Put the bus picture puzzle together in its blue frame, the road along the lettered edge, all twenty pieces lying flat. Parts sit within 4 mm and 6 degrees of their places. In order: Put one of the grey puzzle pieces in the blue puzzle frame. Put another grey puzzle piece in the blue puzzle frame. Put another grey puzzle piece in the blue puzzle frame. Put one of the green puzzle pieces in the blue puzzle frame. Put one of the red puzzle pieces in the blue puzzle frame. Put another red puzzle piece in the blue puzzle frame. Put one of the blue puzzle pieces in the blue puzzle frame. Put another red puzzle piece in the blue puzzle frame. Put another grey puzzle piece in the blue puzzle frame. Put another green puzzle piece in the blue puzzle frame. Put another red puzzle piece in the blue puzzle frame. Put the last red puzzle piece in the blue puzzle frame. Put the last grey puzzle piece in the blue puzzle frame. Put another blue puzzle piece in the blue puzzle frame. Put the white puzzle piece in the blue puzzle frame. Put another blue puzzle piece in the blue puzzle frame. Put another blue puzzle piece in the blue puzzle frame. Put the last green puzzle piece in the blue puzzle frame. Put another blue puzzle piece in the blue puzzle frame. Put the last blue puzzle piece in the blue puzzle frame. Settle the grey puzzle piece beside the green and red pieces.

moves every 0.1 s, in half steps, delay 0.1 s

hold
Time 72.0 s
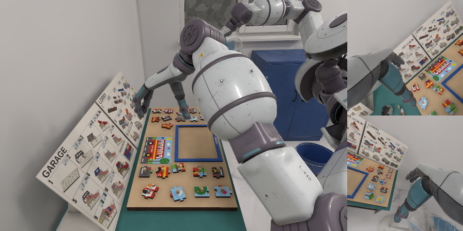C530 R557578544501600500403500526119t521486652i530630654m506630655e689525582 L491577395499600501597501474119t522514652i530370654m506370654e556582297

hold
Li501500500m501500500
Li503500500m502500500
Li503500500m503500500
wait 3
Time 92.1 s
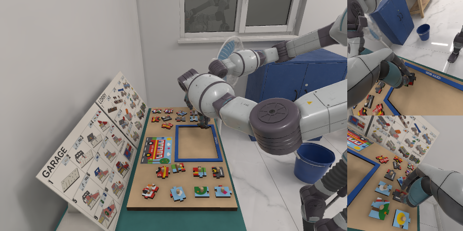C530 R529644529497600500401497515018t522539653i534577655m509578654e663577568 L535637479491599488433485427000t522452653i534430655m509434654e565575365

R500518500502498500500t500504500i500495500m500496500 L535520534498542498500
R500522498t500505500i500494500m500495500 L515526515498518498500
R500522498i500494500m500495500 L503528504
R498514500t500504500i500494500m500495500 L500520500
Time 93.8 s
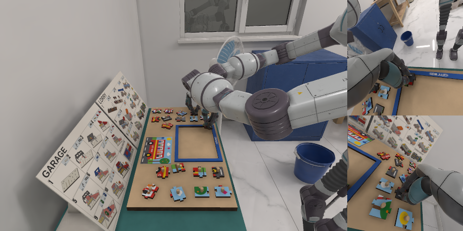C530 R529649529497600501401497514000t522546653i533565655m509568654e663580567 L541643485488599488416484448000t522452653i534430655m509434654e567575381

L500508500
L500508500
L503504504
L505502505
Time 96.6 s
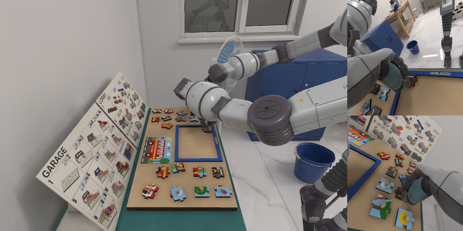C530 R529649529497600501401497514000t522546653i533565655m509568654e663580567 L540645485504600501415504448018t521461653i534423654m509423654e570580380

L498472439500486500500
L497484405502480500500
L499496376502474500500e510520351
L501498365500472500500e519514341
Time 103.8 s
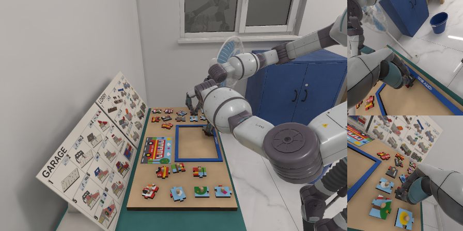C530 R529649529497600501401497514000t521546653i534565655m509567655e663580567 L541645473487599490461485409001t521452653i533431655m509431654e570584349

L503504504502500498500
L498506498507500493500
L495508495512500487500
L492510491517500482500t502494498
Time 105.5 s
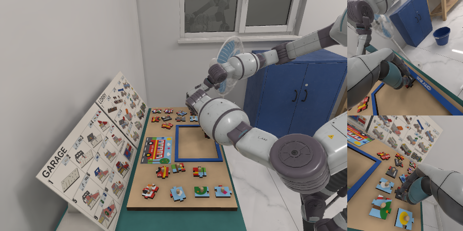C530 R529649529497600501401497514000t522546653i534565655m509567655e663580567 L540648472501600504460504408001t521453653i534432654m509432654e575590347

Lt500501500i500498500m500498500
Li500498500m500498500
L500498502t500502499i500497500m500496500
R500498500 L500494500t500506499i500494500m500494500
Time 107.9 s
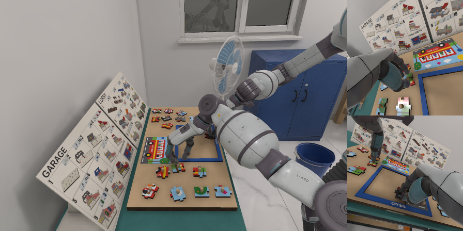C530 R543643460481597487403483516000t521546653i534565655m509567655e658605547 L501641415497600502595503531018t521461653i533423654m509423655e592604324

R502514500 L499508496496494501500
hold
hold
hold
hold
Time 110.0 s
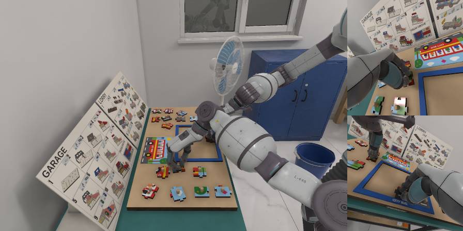C530 R543648460486599492402487517000t522547653i534565655m509567655e656607544 L501648413496600500594504535001t521454653i534431655m509433655e593607327

R493506495513500485500t500504499
hold
R502500500t500505499i499496499m500498499
Rt500504499
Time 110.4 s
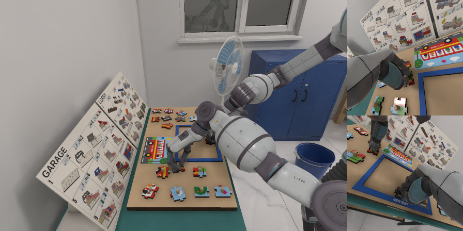C530 R542649459496600501401496516000t522547653i534565655m509567655e649607540 L500648413496600500594504535001t522454653i533430654m509434654e593607327

hold
hold
hold
hold
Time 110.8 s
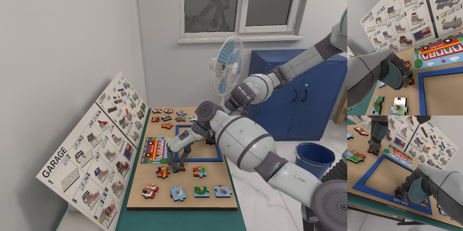C530 R543649459496600501401496516000t522547653i534565655m509567655e649607540 L501648413496600500594504535001t522454653i533430654m509434654e593607327

hold
R500500502502500500500t500503499i499498499m500500499
R500502502t500499500i500506501m500504500
Rt500494500i500509501m500508500
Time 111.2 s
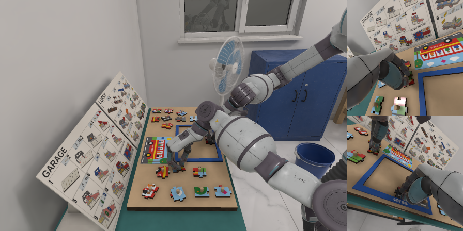C530 R543649459496600501401496516000t522547653i534565655m509567654e649607540 L501648413496600500594504535001t522454653i533430654m509434654e593607327

R500502502t500493500i500510500m500509500
Rt500494500i500510499
Ri499504499
R500498500
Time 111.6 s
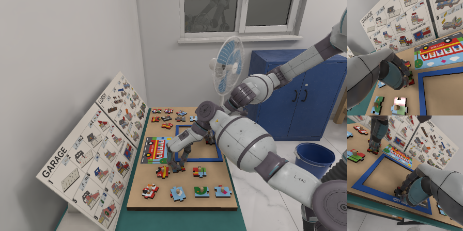C530 R543650459496600502401496516015t522540653i534576655m509576654e649607540 L501648413496600500594504535001t522454653i533430654m509434654e593607327

R500494500i500499500
R500486500
R500476500e487488507 Lt499496500
R493466506
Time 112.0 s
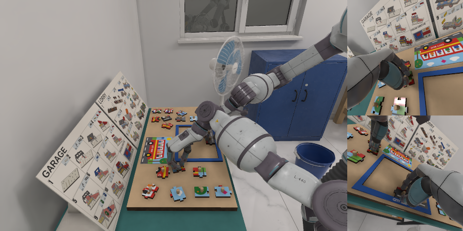C530 R543648459496600502401496516017t522539653i534577655m509577654e648607540 L501648413496600500594504535001t522454653i533430654m509434654e593607327

R480462514
R454470534
R427484554500498498500
R408496570
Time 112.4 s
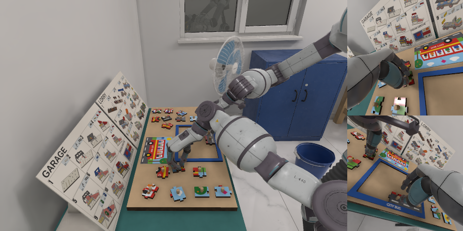C530 R538641463496600502401495516017t522539653i534577655m509577654e645603542 L501648413496600500594504535001t521453653i533430654m509434655e593607327

R399498576e465470507 L500500502
R396498579e462470504 L500490500t500496498
R396498579e461472498 L500478500
R397500576e460476492 L501462504500504500500
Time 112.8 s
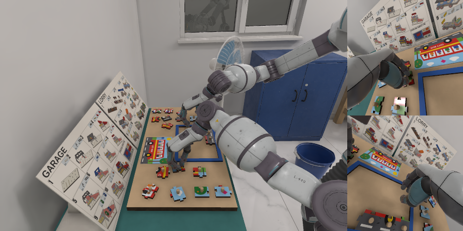C530 R517641479497600502401497516017t522539653i534577655m509577654e637597543 L501647414496600499594504535001t521453653i533430654m509434655e593607327

R398500578e455476489 L505454515500510498500t501496499
R398500578e452476485 L515458542497530496500
R396500579498500502500e447474478 L529470574495552495500
R398502578e443474473 L542484604493574495500i500503499
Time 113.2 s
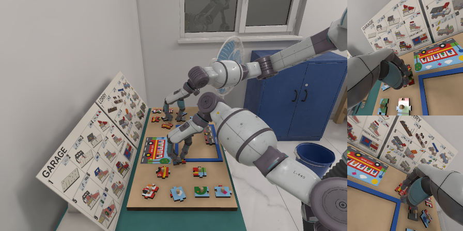C530 R496641495498600501401497515017t522539653i534577655m509577654e627592541 L502639418497600499597503525001t521453653i533430654m509434655e590604326

R401504573e440472467 L550494623493586495500t500495499m499502499
R420510559 L555502630493592493500
R441512543 L554500632493594495500e463468536
R468512525 L554498632493596497500m500502499e458464545
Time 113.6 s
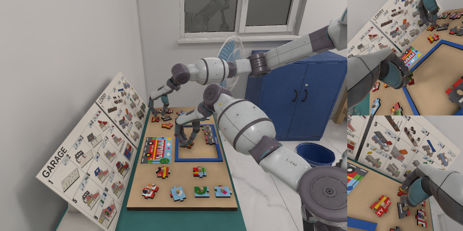C530 R476642510498600500401498515017t522539653i534577655m509577654e614586534 L512637441498600493594499466000t521453653i534430654m509435654e584599331

R488510511 L555498632492596500500e457464558
L557500629492594502500e459464570
L554500624494588501500
L543504601496574503500
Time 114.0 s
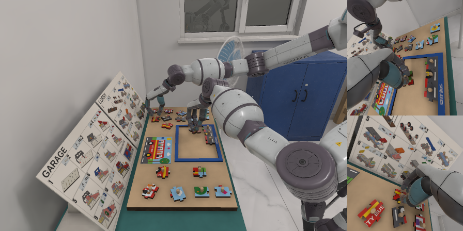C530 R471644513497600501401497515017t522539653i534577655m509577654e611585532 L524637469491599488551494414000t521452653i534430654m509435654e575591343

R500502500500498500500 L531514573498554502500t501496499i499504499
L518524539500530500500
R500498498 L506526517502512500500
L500526502
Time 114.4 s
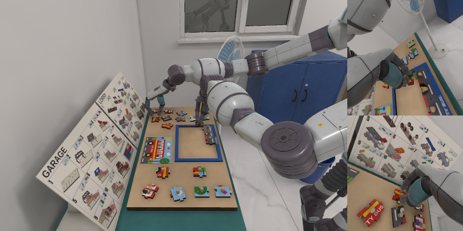C530 R471644514497600501401497515017t522539653i534577655m509577654e612585532 L531639485484598490513492401000t521452653i534431655m509435654e572587356

L502520500t501497499m500500501
hold
L500504500
Li499502499m500501499
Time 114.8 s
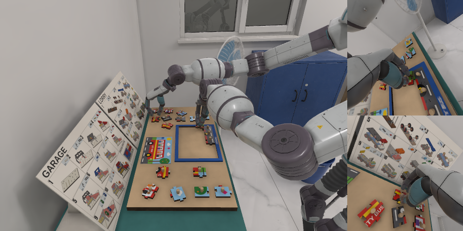C530 R471643513497600501401496515017t522539653i534577655m509577654e612585532 L531643486484598490512492401000t521453653i534431655m509435655e573589356

hold
hold
hold
hold
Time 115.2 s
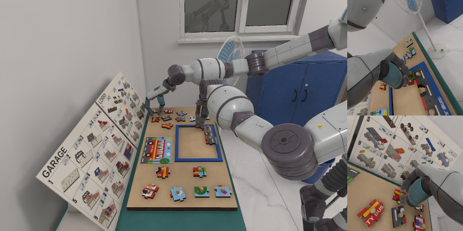C530 R471644513497600501401496515017t522539653i534577655m509577654e612585532 L531643486484598491512492401000t521453653i534430654m509436654e573589356

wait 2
R500506500 L500504498502492500500
R500514500t500502500i500498500m500499500 L500508498502484500500
R500522498t500505500i500494500m500496500 L500510498502488500500
R500522498 L500506500
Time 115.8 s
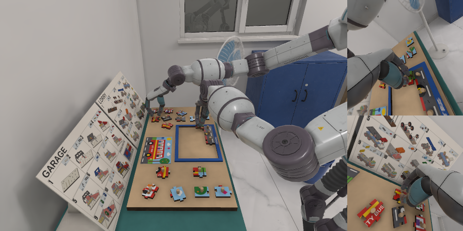C530 R471645513497600501401497515017t522539653i534576655m509577654e612585531 L531644485485598490517493402000t521453653i534430654m509436654e574590356

R500520500t500505500i500494500m500496500 L503504504
R500516502t500504500i500494500m500496500 L505502505
Rt500504500i500494500m500496500 L505502505
Rt499504500m500495500 L503502504502500500500
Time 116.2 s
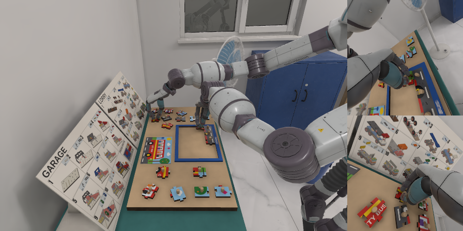C530 R471649513497600501401497515005t522545653i534569655m509572654e611587530 L531645486485598491519494402000t521453653i534430654m509436654e574591356

Rt500501500m501500500 L498506498507500494500
Rt500504499i499497499m500499499 L493508495512500487500t501495499
Rt500505498 L490512492516500480500i500503499
R500500500m500498499 L490512492518500478500t501494498
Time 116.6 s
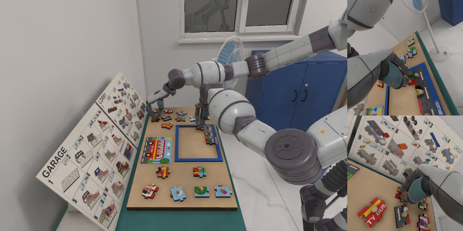C530 R471649513497600501401496515001t522547654i534566655m509570655e612587530 L531646486489599495519497402000t521453653i534431654m509436654e575593355

Rt501506498i499496499m500496499 L493510493513500485500e507508484
Le500500492
L500500500502500500500t500496499
Lt500497499
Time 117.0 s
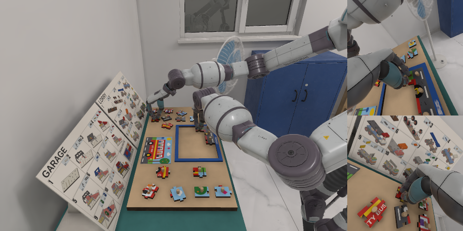C530 R471649513497600501401496515000t522548653i534565655m509570655e612587530 L530648485499600504519504402000t521452653i534431654m509436654e577594352

Lm500499500
hold
hold
L502500502502498500500t500498500i499501500
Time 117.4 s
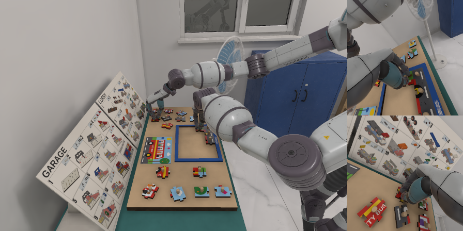C530 R471649513497600501401496515000t522548653i534564655m509570655e612587530 L530648485499600504519504402000t521452653i534431654m508436654e577594352

L505500503t500501500i500501500m500501500
L505502503i500499500m500499500
hold
Lt500501500i500498500m500497501
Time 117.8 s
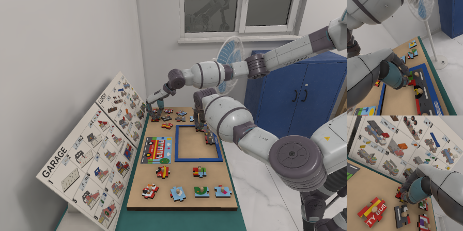C530 R471649513497600501401496515000t522548653i534564655m509570655e612587530 L530648485499600505520505402000t521454653i534431654m508436653e577595352

Li500498500m500497501
L502498502t501505500i500495500m500493501
R500498500 L502494500t501508500i500494500m500487500
R500490500 L500486500i500496500m501486500
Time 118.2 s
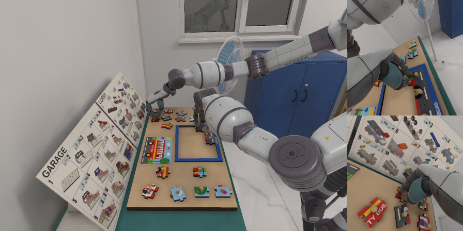C530 R471649513497600501401496515000t522548653i534564655m509569655e612587530 L531648485499600505520505402006t521456653i534427654m508432654e577595352

R500478500 L497476496t500503500m501494500
R504462497 L493464487500498500500t500499500m500500501
R513454491 L483460469500496500500
R536458476496500503500 L464470432500488500500m500502500
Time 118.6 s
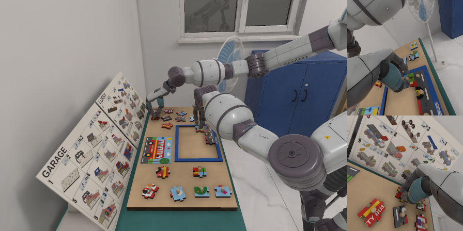C530 R471646513496600501401496515000t522548653i534564655m509569655e612586531 L531644485499600505520505402020t521462653i534423654m509421654e576593350

R563472459495498505500 L445486401500482500500
R591488445495498505500e573526548 L436498388500478500500e508488419
R605494434493500507500e581528549 L432498398500476500500
R612500430491500506500 L433498420500476500500
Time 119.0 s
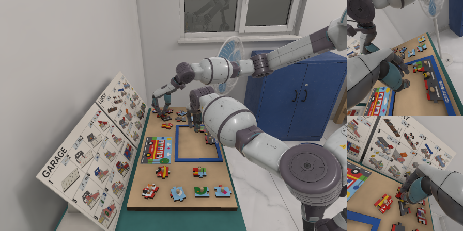C530 R484638505493600498401493514000t522548653i534564655m509569655e622589539 L520639466498600505532505405017t521461653i534423654m509423654e577591336

R614506430491498506500 L437502443498476498500
R610502430491498506500 L439500472498476500500
R612502428491498506500 L442500496498476500500
R612504428491500506500i500498499m500496498e573522520 L447502521498476500500
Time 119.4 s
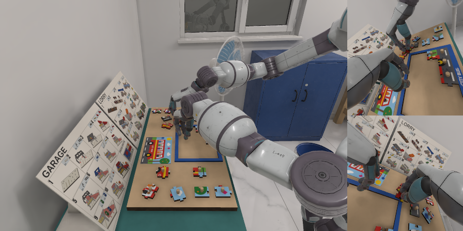C530 R504638492487599494402488514000t522548653i534564655m509569655e641596547 L508638453498600505546505411017t521461653i534423654m509423654e577589330

R606504431491500506500 L450500543498474502500
R586510444493498506500 L455500570498474502500
R565518458495498503500 L460502594498476502500
R536526478 L464504622498476502500e482492630
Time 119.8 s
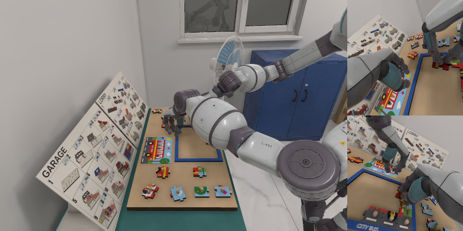C530 R528638475481597488403483515000t522548653i534564655m509569654e655601550 L495639461498600504563504423017t521461653i534423654m509423654e574589342

R513530491 L467508637498476502500e487484646
R500526500 L475510628498480502500e495484638
R500520500 L486512603501486504500e502486612
R502510500 L494510560501492504500e505492566
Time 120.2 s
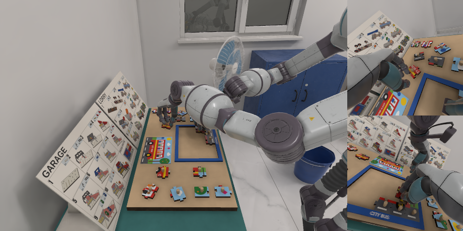C530 R533644473481597486403483515000t522548653i534564655m509569654e659603549 L488640486499600503575503434017t521461653i534423654m509423654e572586371

L499504525
hold
hold
L500502502
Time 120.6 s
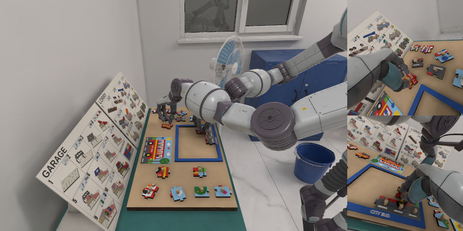C530 R533645472481597486403483515000t522548653i534564655m509569654e660604548 L488642494497600503577504437017t521461653i534423654m509423654e572585380

hold
hold
hold
hold
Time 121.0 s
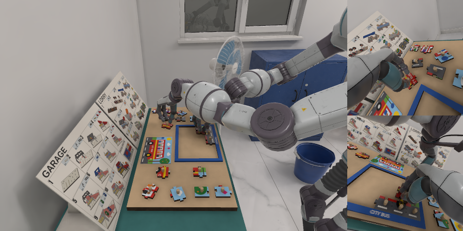C530 R533645473481597486403483515000t522548653i534564655m509569654e660604548 L488642494497600503577504437017t521461653i534423654m509423654e572585380

hold
hold
R500504500502496502500 L500506500
R500508498503492504500 L500514500t500499500i499501500m500502500
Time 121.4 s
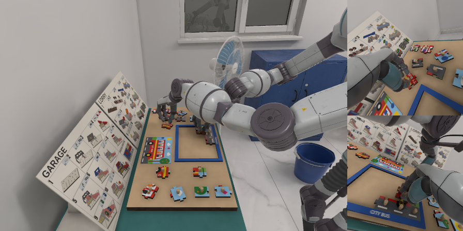C530 R533645472481597486403483514000t522548653i534564655m509569654e660604548 L488642494497600503577504437017t521461653i534423654m509423654e572585379

R500510498 L500522500t500496500i499504500m500505500
R500508500 L500524500m500505500
R503504504 L500520498t500496500i500504500m500505500
R505500505 L500512498t500496500i500504500m500505500
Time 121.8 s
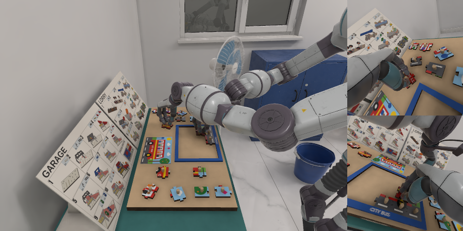C530 R533647472480597487402481511000t522548653i534564655m509569654e660604549 L488646494497600503577504437010t521457653i533427654m509428655e573587380

R505500505502498500500 L500506500i500504500m500505500
R502502502502498498500 L500502500t500496500i500505500m500505500
R497506496507500493500 Lt500501500i500501500m500501500
R493508493512502487500 Lt500497499i500501499m500501499
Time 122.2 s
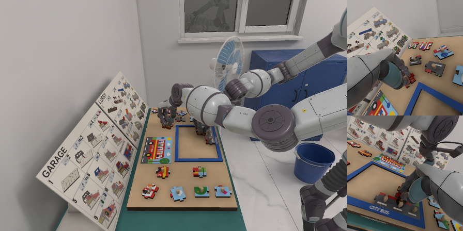C530 R534647473481597488402482510000t523548653i535565655m509569654e661603550 L488647494497600503577504437002t521455653i534431655m509433655e574587381

R488510490517500482500i498496499m500498499 Lt500494498i499501499m500502498
R488508490518500480500 Lt500495499m500501499
R493504493513500485500
Lt500497499i500502499
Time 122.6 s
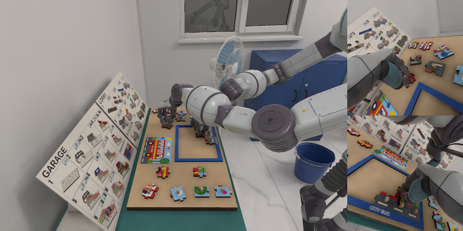C530 R532649472493600499401493509000t522548653i534565655m509569654e651603545 L487648494497600503577504437002t521454653i533430654m509433654e574587381

Lm500502499
hold
hold
hold
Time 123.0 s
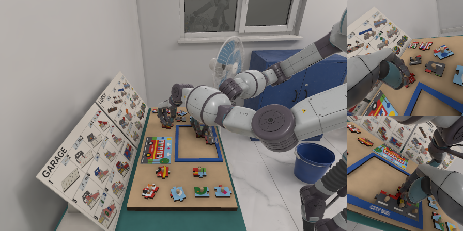C530 R532649472495600500401495509000t522548653i534565655m509569654e649603545 L488647494497600503577504437002t521454653i534431654m509433654e574587381

hold
hold
R502500502502500500500t500503499i500498499m500499499
R505500503502500498500t499500500i500499500m500499500e495492505
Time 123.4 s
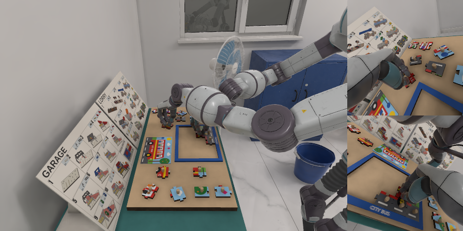C530 R532649472495600500401495509000t522548653i534565655m509569654e649603545 L488647494497600503577504437002t521454653i534431654m509433654e574587381

R502502502502500498500t500499500i500501500m500501500
R500502502
Rt500499500i499501500m500501500
R500498502t500498500i499502500m500502500
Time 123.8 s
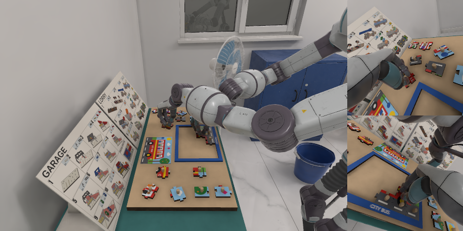C530 R533650472496600501400496509001t522547653i534566655m509570654e649602545 L488648494497600503577504437002t521454653i534431654m509433654e574587381

R500496502t500495500i500506500m500506500
R500494502t500492500i500513500m500509500 L500498500
R500486500i500515500m500509500 L500490500
R500476500t499497500i499509499m500503500 L500478500
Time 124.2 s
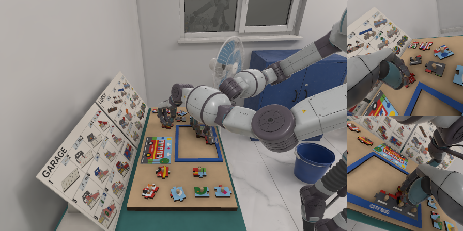C530 R533649472496600501400496509015t522541653i534575655m509578654e649602545 L488647494497600503577504437002t521454653i534431654m509433654e574587381

R502466508500504500500i500500499m500498500 L502464498498504500500
R504462520500512500500 L511456492498508500500
R512472549500530500500i500497500 L530460478496524499500
R520486578500546498500m500499500e523498514 L555472458493542497500
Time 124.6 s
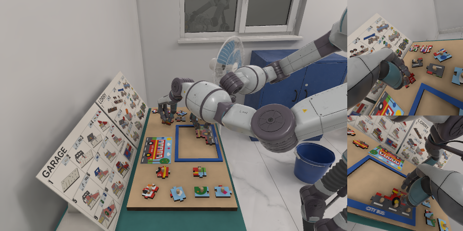C530 R533641476495600501401495515018t521539653i534578654m509578654e648601547 L489639493496600502574504433002t521454653i534431654m509433654e572586378

R524496597500556498500i500499500e529500514 L573486440489556498500t501496499
R524498607500562500500e529502510 L588494429487568497500t501495499i499503500
R524504609500566500500e526506505 L593500426487574497500
R524508607502564500500e521506502 L593500426487574498500
